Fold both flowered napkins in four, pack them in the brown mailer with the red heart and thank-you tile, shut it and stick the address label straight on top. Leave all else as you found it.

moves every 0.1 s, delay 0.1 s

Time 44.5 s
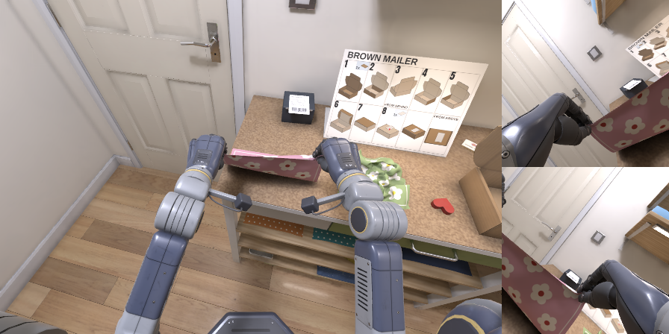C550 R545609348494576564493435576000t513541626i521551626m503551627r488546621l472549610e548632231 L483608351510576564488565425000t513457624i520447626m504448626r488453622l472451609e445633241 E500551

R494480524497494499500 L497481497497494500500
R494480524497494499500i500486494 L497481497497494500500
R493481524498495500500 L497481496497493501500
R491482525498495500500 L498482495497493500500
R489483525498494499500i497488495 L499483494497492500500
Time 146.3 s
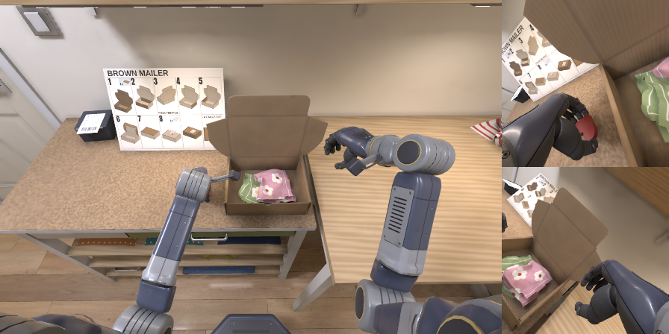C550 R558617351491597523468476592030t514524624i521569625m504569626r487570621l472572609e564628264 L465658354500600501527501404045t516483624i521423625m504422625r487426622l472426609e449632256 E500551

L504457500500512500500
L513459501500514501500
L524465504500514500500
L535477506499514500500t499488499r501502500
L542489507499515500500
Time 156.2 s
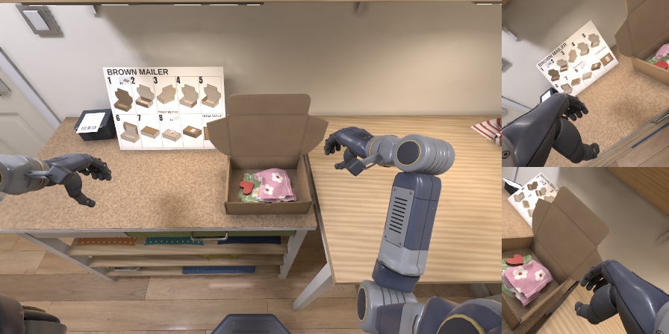C550 R558617351491597523468476592030t514524624i521569625m504569626r487570621l472572609e565628264 L410615329507600500492500400059t515490624i521417625m504416625r488416622l472414610e373563231 E500551

R500523499e499522499 L500523499e500523501
R501521499e500521500 L500521499e500521501
R501516499e501519503 L501515499e499518502
R501508499e501510503 L501507499
hold
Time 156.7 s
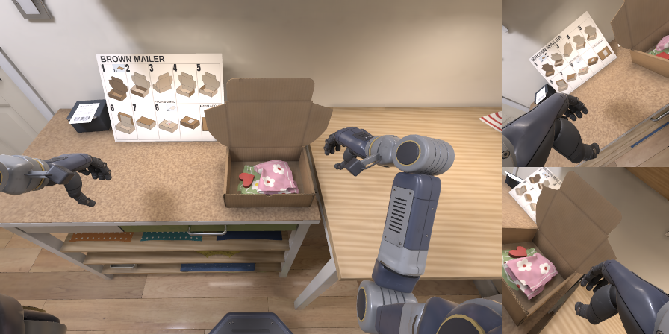C550 R558617351491597523468476592030t514524624i521569625m504569626r487570621l472572609e565628264 L410615329507600500492500400059t515490624i521417625m504416625r488416622l472414610e373564230 E500551

hold
hold
hold
hold
B500503496
B499508488
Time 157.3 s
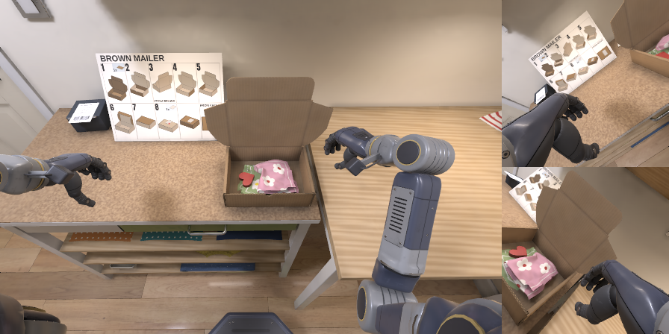C550 R558617351491597523468476592030t514524624i521569625m504569626r487570621l472572609e565628264 L410615329507600500492500400059t515490624i521417625m504416625r488416622l472414610e373564230 E500551

B498515477
B497522466
B497528457
B496533449
B496538442
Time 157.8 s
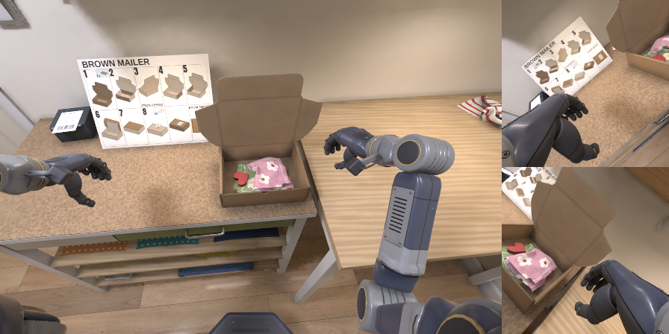C550 R558617351491597523468476592030t514524624i521569625m504569626r487570621l472572609e564628264 L410614329507600500492500400059t515490624i521417625m504416625r488416622l472414610e373564230 E500551

B496542435
B496546429
B496548425
B496549423
B496550423
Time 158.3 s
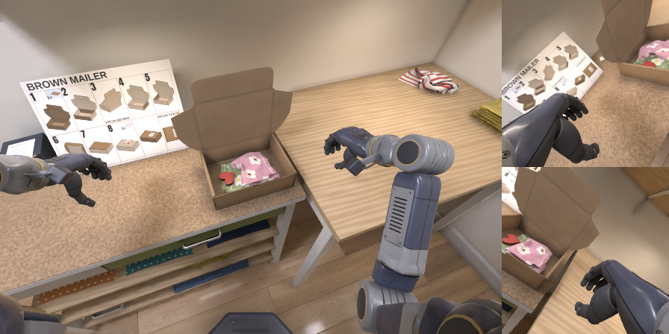C550 R558617352491597523468476592030t514524624i521569625m504569626r487570621l472572609e565628264 L410615329507600500492500400059t515490624i521417625m504416625r488416622l472414610e373564231 E500551

B496550423
B496549425
B496546428
B496543432
B496540438
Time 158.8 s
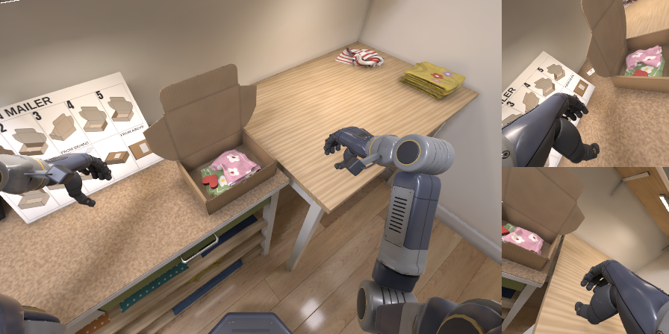C550 R558617352491597523468476592030t514524624i521569625m504569626r487570621l472572609e564628262 L410615329507600500492500400059t515490624i521417625m504416625r488416622l472414610e371564234 E500551

B496536445
B497530454
B498524463
B498517472
B498511482
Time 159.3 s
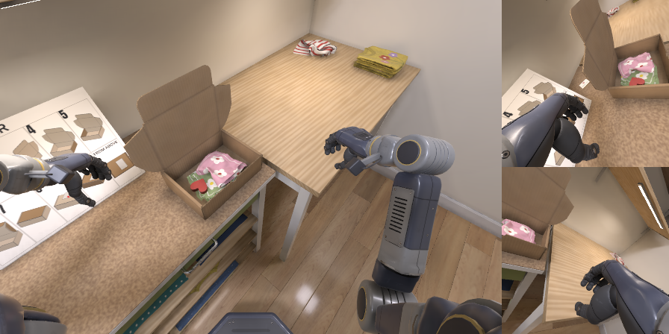C550 R559617352491597523468476591030t514524624i521569625m504569626r487570621l472572609e566628264 L410615329507600500492500400059t515490624i521417625m504416625r488416622l472414610e374564231 E500551

B499505492
hold
hold
hold
hold
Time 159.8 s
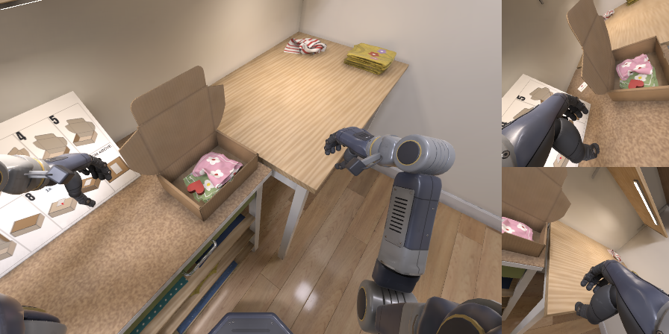C550 R559617351491597523468476592030t514524624i521569625m504569626r487570621l472572609e565628264 L410615329507600500492500400059t515490624i521417625m504416625r488416622l472414610e374564231 E500551

hold
hold
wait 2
Li499499500
Lt500504501i498494501m500511496r500505499l501501500
Lt500512501i497486501m501529482r500523490l502516500
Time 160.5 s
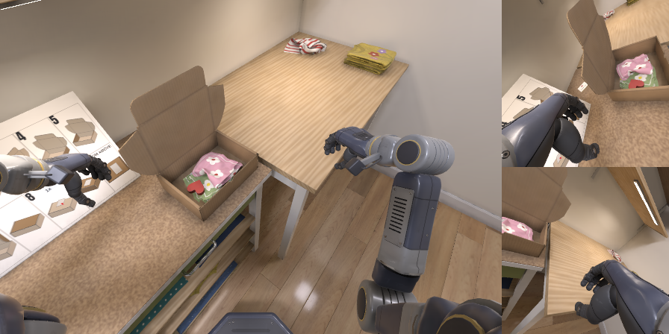C550 R558617351491597523468476592030t514524624i521569625m504569626r487570621l472572609e565628264 L410615329507600500492500400059t515490624i521417625m504416625r488416622l472414610e373564230 E500551

Lt500518499i495483499m502536464r502542468l505537488
Lt501517498i496485497m502526459r502537451l507546463
Lt500511498m501512472r502520459l504529453
Lr501504479l502509464
Lm500502493l500500486
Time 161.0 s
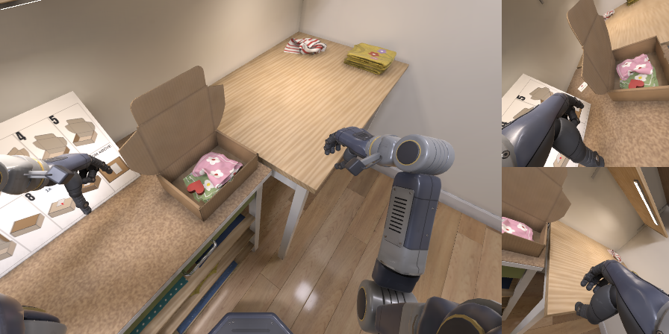C550 R558617351491597523468476592030t514524624i521569625m504569626r487570621l472572609e565628264 L410615329507600500492500400069t515509624i516397624m506454585r490460581l479459586e373564230 E500551

Lr500500498l501500498
Lr500500498l500500498
Lr500500498l500500498
Lr500500498
Lr500500498l500500499
Ll500499499
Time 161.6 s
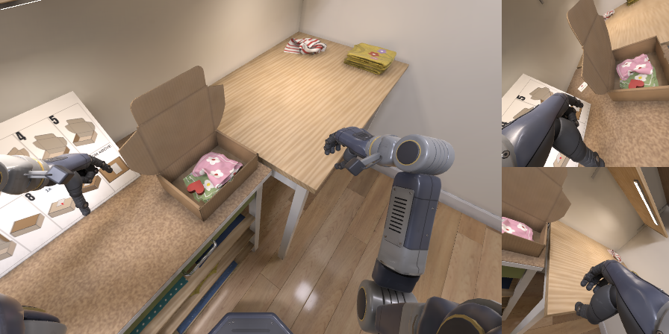C550 R558617351491597523468476592030t514524624i521569625m504569626r487570621l472572609e565628264 L410615329507600500492500400072t515512623i516395624m506457574r490461567l479462560e373564230 E500551

Lr500499499
Lr500499499
hold
L500498507t500488502i499514502
L498496524500501500500t500484500i499518497
L496495538t500485498i500516495
L495495542500501500500t500489493i500510489e497497542
L496495542t500494493e499495540
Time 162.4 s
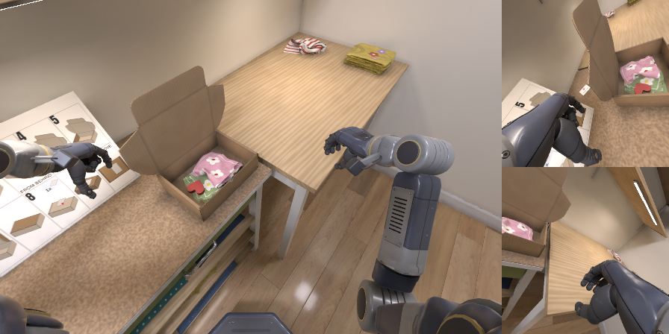C550 R558617352491597523468475591030t514524624i521569625m504569626r487570621l472572609e565628264 L409614336507600499491500400051t515499624i515411623m506457574r490460566l479461559e372564241 E500551

L497494541501501501500i500503494e502495541
L498493540501501501500t500496494i500501499e505499541
L499494541501501500500t500496499i500504500m500500499r500500499e507500539
L501496541t500498497i500500499m500499500r499500500e510500541
L502497541500501500500t500499500i500501499r500500499e512500539
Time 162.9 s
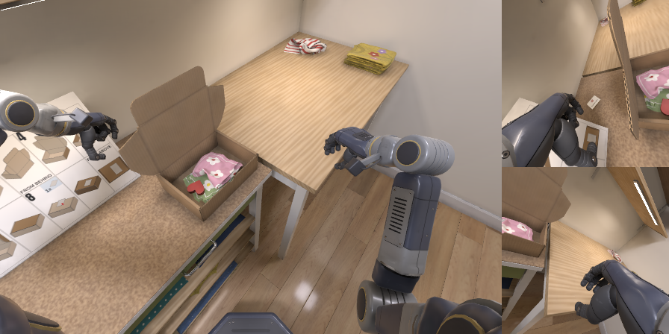C550 R558617351491597523468476592030t514524624i521569625m504569626r487570621l472572609e565628264 L408611362507600499489500401036t515489614i515419614m506457574r490460566l479461559e374563263 E500551

L503499541t501496499i501503499m501500498r500500498l500500499e515500540
L504503541501501501500t500500498i500499500m501500500r501500500l501500500e518503540
L504506540r500500501e520504537
L503510539501501501500m500500501l500500501e524507538
L503516533501498500500e523509533
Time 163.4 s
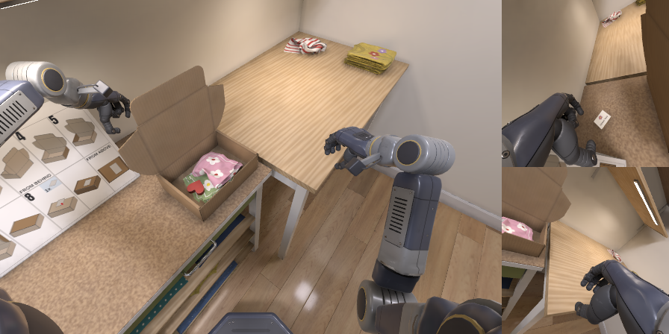C550 R558617351491597523468476592030t514524624i521569625m504569626r487570621l472572609e565628264 L410612385507600498487499401034t515487613i515419613m507456574r490460565l479461559e384563284 E500551

L503524522501493500500e517510521
L502529513501489501500e512511514
L502529510501487501500e511509512
L502530508501487500500e511510511
L502530507501487500500e511510509
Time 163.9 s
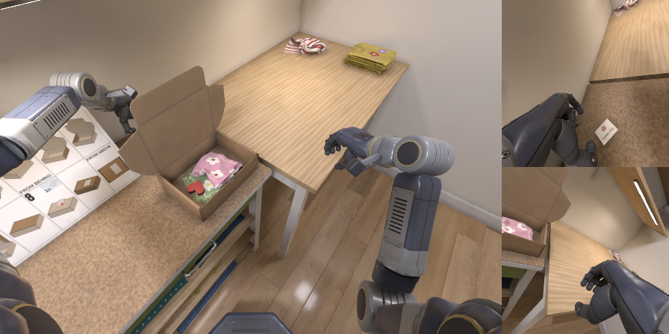C550 R558617351491597523468476592030t514524624i521569625m504569626r487570621l472572609e565628263 L411626398507600500501499400036t515488612i515418613m506456574r490460566l478461560e393568295 E500551

L502531505500487500500
L501531503500487501500
L501525501501490501500
L501512500501495500500
hold
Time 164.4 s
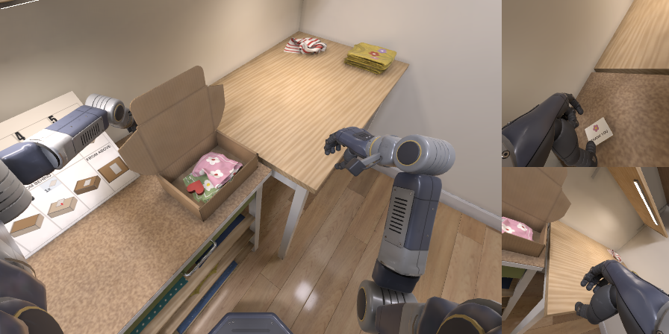C551 R558617351491597523468476592030t514524624i521569625m504569626r487570621l472572609e565628263 L412642401507600502524500403036t515488612i515418613m506456574r490460566l478461560e398574299 E500551

hold
hold
L501511498
L502524497
L502526498
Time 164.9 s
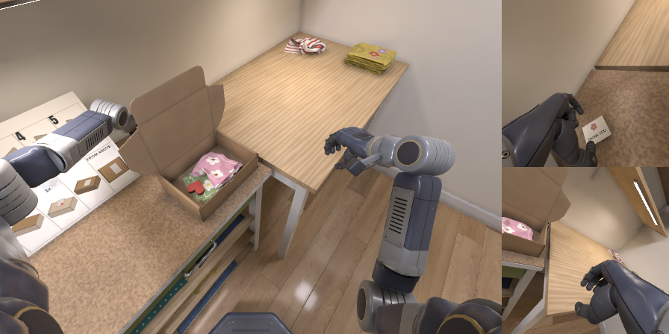C550 R558617351491597523468476592030t514524624i521569625m504569626r487570621l472572609e565628264 L412647401507600502525500403036t515488612i515418613m506456574r490460566l478461560e399575299 E500551

L500521499e509509504
L500515498
L501508499
L501504498
hold
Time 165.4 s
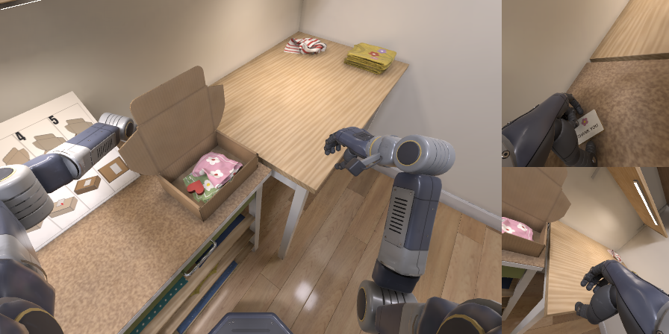C550 R558617351491597523468475591030t514524624i521569625m504569626r487570621l472572609e565628264 L412655401507600502525500403036t515488611i515418613m506456574r490460566l478461560e402580300 E500551

hold
Lt502496496i501504495
Lt502495495i501505495
Li501505496
Lt501496498i501504499
L500498499t500495500i500505500
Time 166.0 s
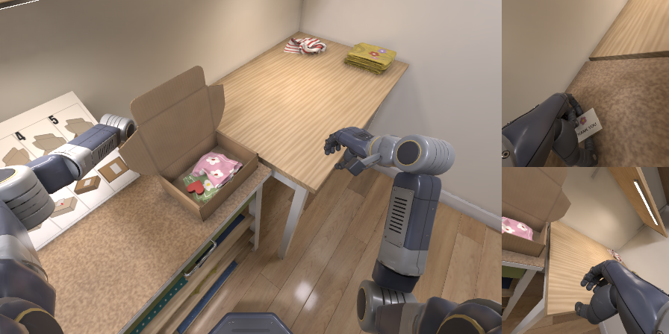C550 R558617351491597523468476592030t514524624i521569625m504569626r487570621l472572609e565628263 L412656401507600502525500403029t516483607i516423608m506456574r490460566l478461560e403581300 E500551

Lt500495500i500505500
Lt500499500i500502499
Lt500497499i501504498m500500498r500500498l501500498
Lt500494498i501506497m500500497r500500497
Lm500500497l501500497
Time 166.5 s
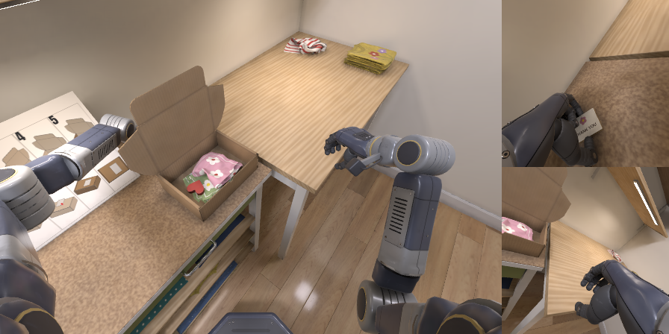C550 R558617351491597523468476592030t514524624i521569625m504569626r487570621l472572609e565628264 L412656401507600502525500403026t516482607i516425608m506456574r490460566l478461560e403581300 E500551

Lt501493499i501506499m500500497r500500497
Lm500500497r500500497l501500497
Lm500500497
Lm500500497r500500497l500500498
Li501507498m500500497l500500498
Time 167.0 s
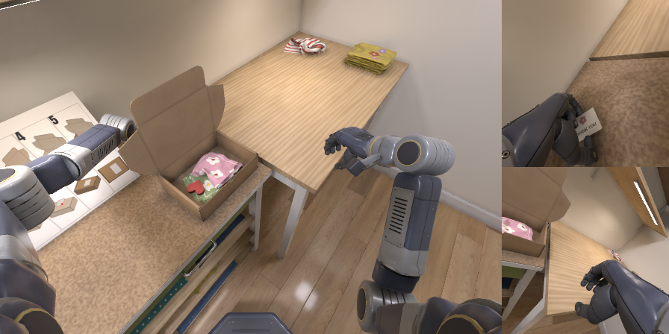C550 R558617351491597523468476592030t514524624i521569625m504569626r487570621l472572609e565628263 L412656401507600502525500403025t517481607i517425608m506456569r490460561l479461555e403581300 E500551

L501495499
L501491498m500500497r500499497l500499498
L500487498
L501483499
L501476499m500499498r500499499l500499499
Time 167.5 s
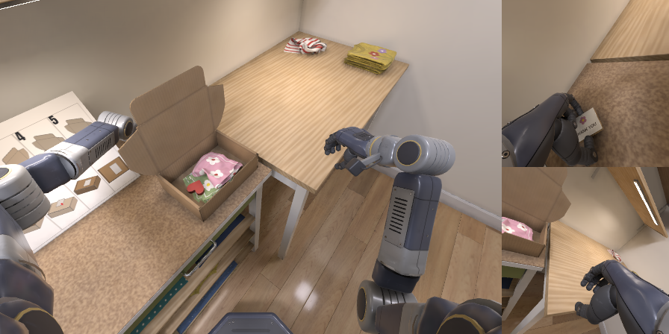C550 R558617351491597523468476592030t514524624i521569625m504569626r487570621l472572609e565628263 L412654400507600502525500403025t517481607i517425608m506456565r490460558l479460553e401579299 E500551

L501472499
L501481499
L501493499r499499499l500499499
hold
hold
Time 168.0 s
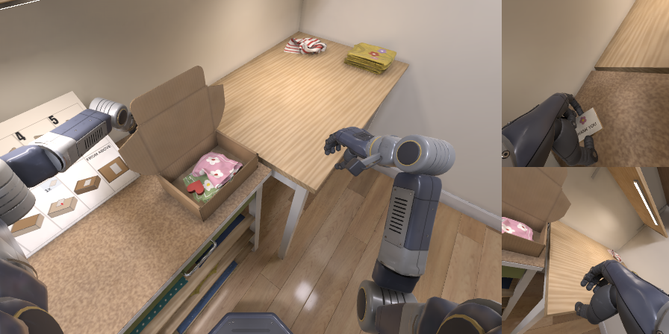C550 R558617351491597523468476592030t514524624i521569625m504569626r487570621l472572609e565628264 L412644401507600502525500403025t517481607i517425608m506455562r490458556l478459551e399575299 E500551

L500484497500506500500e496493499
L500470496500511500500e492487497
L499464495500512500500e491487494
L500465493500513500500e491488493
L499466491500513500500
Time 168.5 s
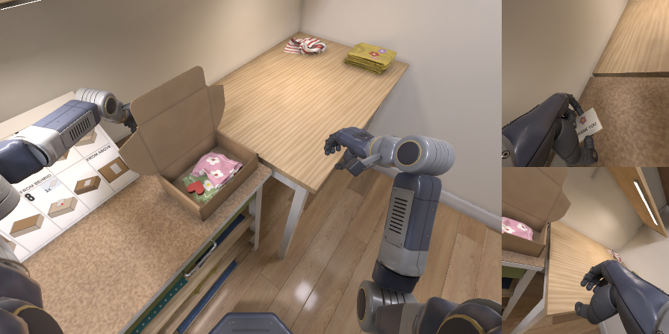C550 R558617351491597523468476592030t514524624i521569625m504569626r487570621l472572609e565628263 L412634400507600501513500401025t517481607i517425608m506455562r490458556l478458551e395570297 E500551

L499467489500513500500
L499467488500513500500
L498469484500511500500
L498475472500507500500
L498481458e477492468
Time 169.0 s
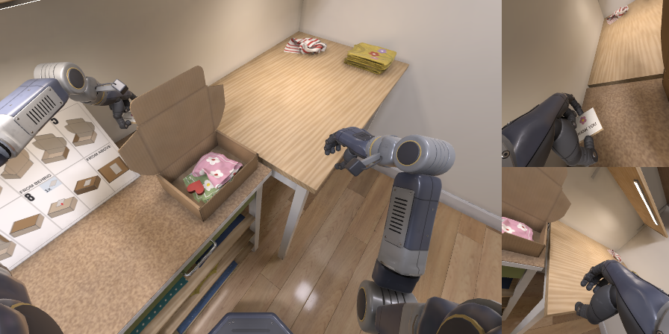C550 R558617351491597523468476592030t514524624i521569625m504569626r487570621l472572609e565628263 L410616394506600500489500401025t517481607i517425608m506455562r490458556l478458551e389565291 E500551

L497487451e476490461
L497493449e479495458
L498499450e483499458
L498503450499500499500e486501456
L499505450e490504457
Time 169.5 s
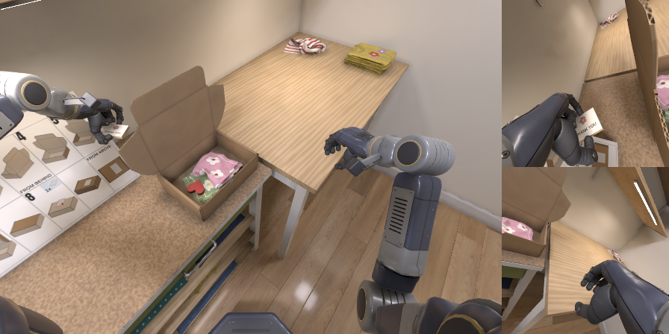C550 R558617351491597523468476592030t514524624i521569625m504569626r487570621l472572609e565628264 L408610369506600500486501401025t517481607i517425608m506455562r490458556l478458551e376562269 E500551

L501505450e493504456
L503505449e496503455
L505505450e499503455
L513504453e502501461
L523504458
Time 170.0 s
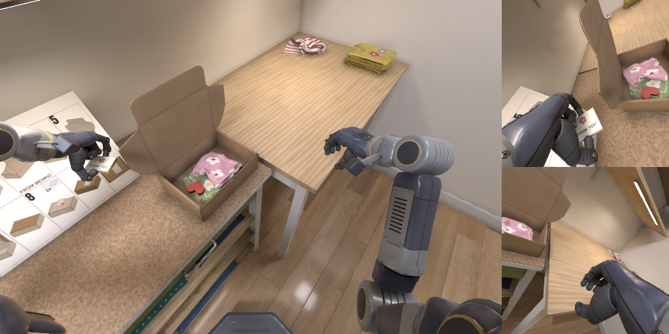C550 R558617351491597523468476592030t514524624i521569625m504569626r487570621l472572609e565628264 L408613344507600500486500401025t517481607i517425608m506455562r490458556l478458551e372563243 E500551

L533503466
L541502475
L546503487
L549504499e496501536
L547504512
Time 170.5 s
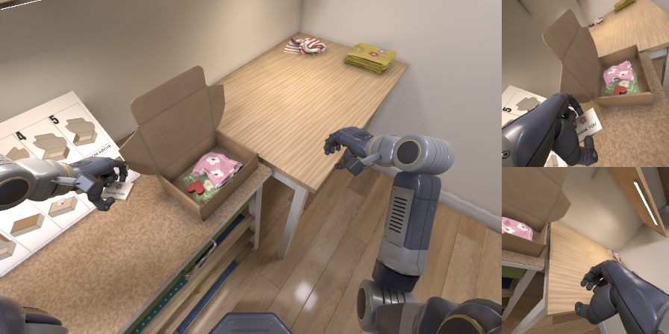C550 R558617352491597523468476592030t514524624i521569625m504569626r487570621l472572609e565628264 L423615326507600499486500401025t517481607i517425608m506455562r490458556l478458551e373565236 E500551

L543503522
L541503528500498500500
L539504530500497500500
L537504532500496500500e520506560
L534504534500496500500e524503555
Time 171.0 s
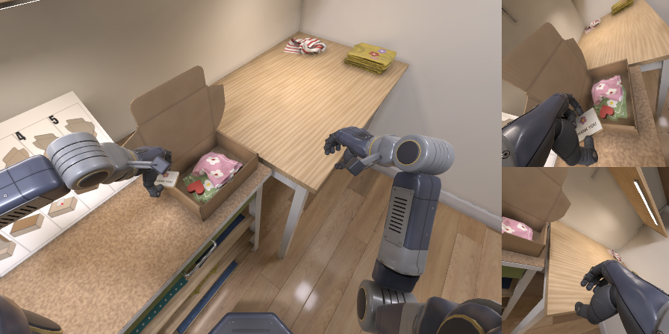C550 R558617351491597523468476592030t514524624i521569625m504569626r487570621l472572609e565628264 L448617335507600499488500401025t517481607i517425608m506455562r490458556l478458551e377568268 E500551

L532505536501496500500e527503549
L530506538501496500500e529504544
L528507539501496500500e530503539
L526510538501496500500
L522520533501497500500
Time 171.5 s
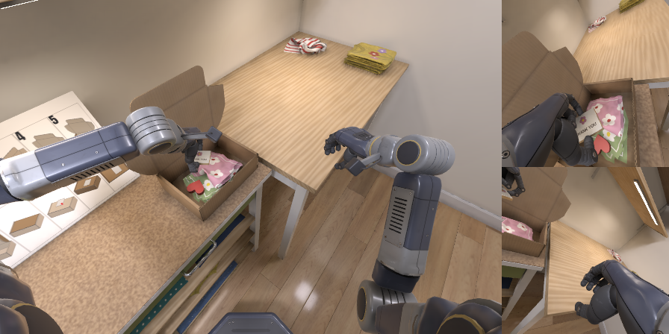C550 R558617351491597523468476592030t514524624i521569625m504569626r487570621l472572609e565628264 L468621357507600499496499400025t517481607i517425608m506455562r490458556l478458551e393570294 E500551

L518531527500497500500
L511540518501496500500e521520511
L504544510501496500500e514521504
L500536503e508519499
L499525499e503513497
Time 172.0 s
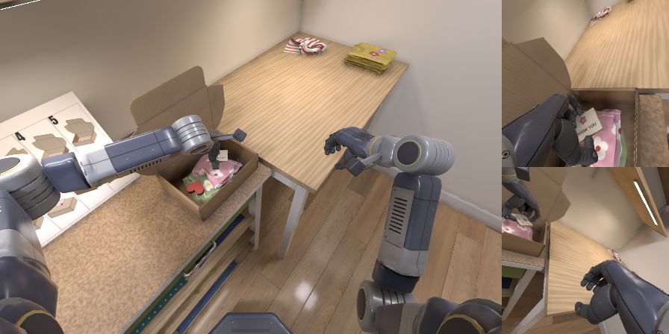C550 R558617351491597523468476592030t514524624i521569625m504569626r487570621l472572609e564628263 L476639370507600500503499400025t517481607i517425608m506455562r490458556l478458551e406579303 E500551

L499515498
L499509499t500495499i500505499r500499500
Lt500498500i500502500
L500500499t500501500i500499500r500501500
L500499499t499502501i500498500r500501500
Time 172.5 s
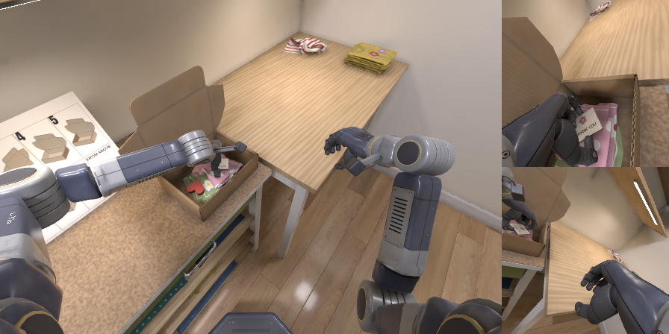C550 R558617351491597523468476592030t514524624i521569625m504569626r487570621l472572609e564628264 L476647371507600500504500400026t517481607i516425608m506455562r490457556l478458551e407583302 E500551

Lt499503502i500497500
Lt499504502i499497501
Li500497502m500500501r500500501l500500501
Li500498501m500501506r500501502l500502504
Lt499503503i499497504m500500507r500501506l500501503
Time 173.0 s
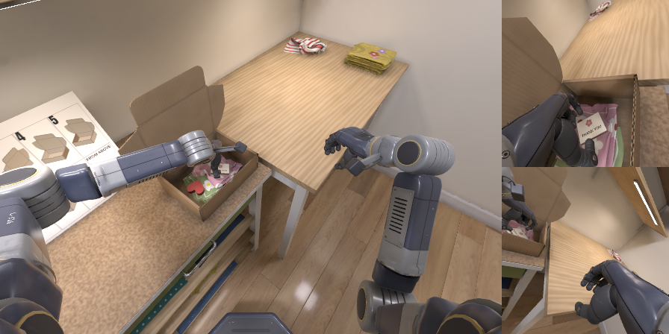C550 R558617351491597523468476592030t514524624i521569625m504569626r487570621l472572609e565628264 L476647371507600500504500400032t516485609i516421609m506455563r490458556l478458551e407583302 E500551

Lm500500506r500501505l501501504
Lm500500506
Lt500501501m500501505r500500502l501502504
Lr500500502
Lr500500502l501501503
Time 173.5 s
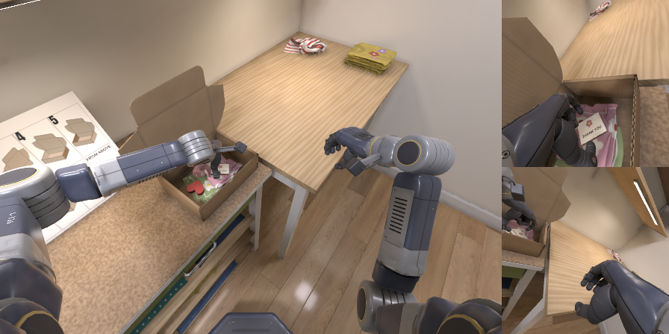C550 R558617351491597523468476592030t514524624i521569625m504569626r487570621l472572609e565628264 L476647371507600500504500400036t515488612i515418613m506456573r490460562l478460556e407583302 E500551

L500498499r500500502l500500502
L500491499r500500502
L500481499r500500502
L500471499e496485503
L499464498e495479504
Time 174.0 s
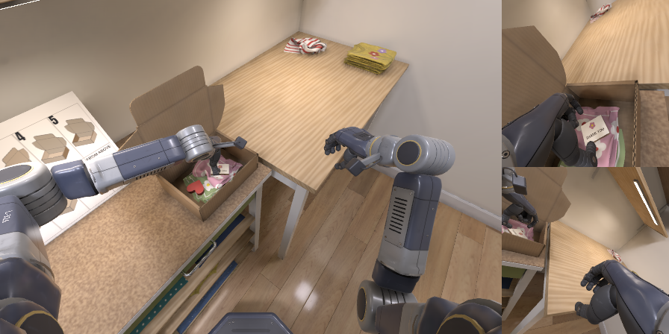C550 R558617351491597523468476592030t514524624i521569625m504569626r487570621l472572609e565628264 L476642370507600500504500400036t515489612i515418613m506457574r490460566l478461560e406582303 E500551

L499460492500501501500
L497461483500503502500
L494469473500504502500
L490478465500503502500e481487487
L488485460500503502500e480489484
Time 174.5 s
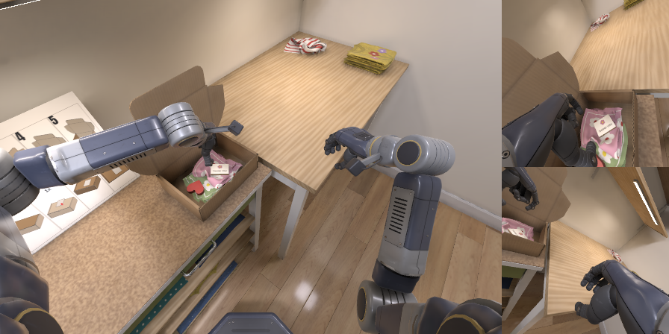C550 R558617351491597523468476592030t514524624i521569625m504569626r487570621l472572609e564628263 L474624364505600500500500400036t515489612i515418613m506457574r490460566l478461560e401572301 E500551

L488490458499503502500e480493482
L488492458499504502500e482494481
L489493461499504502500
L494496475
L498499491500500501500
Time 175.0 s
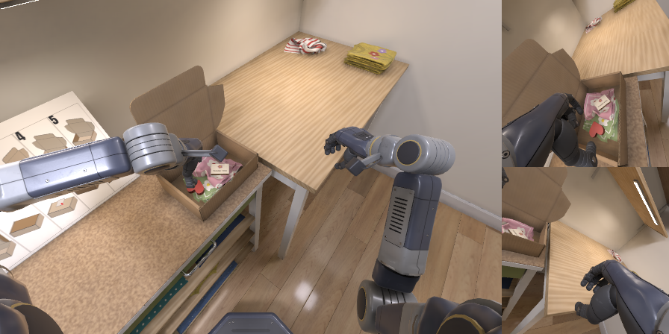C550 R558617351491597523468476592030t514524624i521569625m504569626r487570621l472572609e565628264 L467617341500600500493500400036t515489612i515418613m506457574r490460566l478461560e390567292 E500551

L500500499
hold
hold
hold
R500497498 L500497499
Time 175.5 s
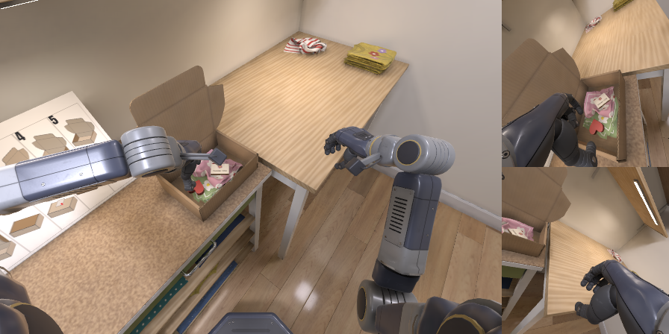C550 R558617351491597523468476592030t514524624i521569625m504569626r487570621l472572609e565628264 L467617340500600500494500400036t515489612i515418613m506457574r490460566l478461560e389567291 E500551

R500490499e500491501 L500490499e500491501
R500482499e500482501 L501482499e500482501
R500477499e501478501 L501477499e500478501
R500477499e501478502 L500477499e500479500
R500479499e500479501 L500479499e500480500
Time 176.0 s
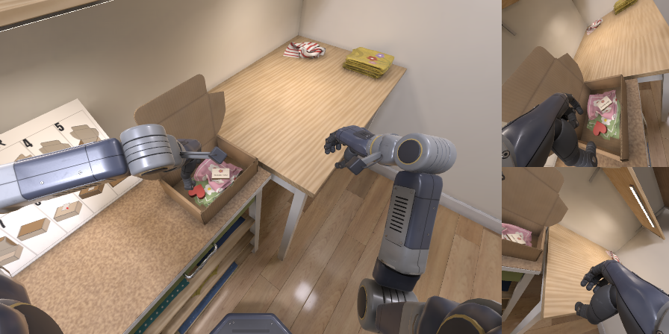C550 R558616351491597523468476592030t514524624i521569625m504569626r487570621l472572609e565628264 L467617340500600500494500400036t515489612i515418613m506457574r490460566l478461560e389566291 E500551

R500485499e498482497 L500485499e500483500
hold
hold
hold
hold
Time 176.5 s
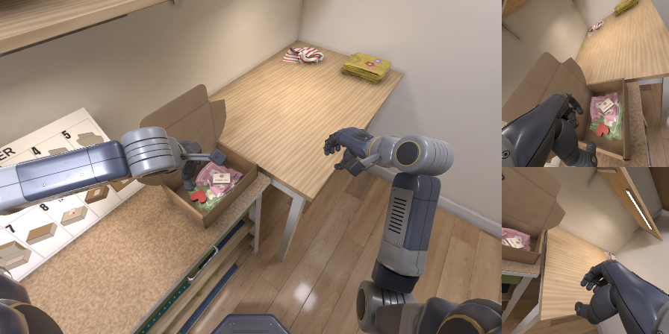C550 R558617351491597523468476592030t514524624i521569625m504569626r487570621l472572609e564628264 L467618340500600500494500400036t515489612i515418613m506457574r490460566l478461560e389567291 E500551

hold
B500499501
B501496506
B502491515
B503484526
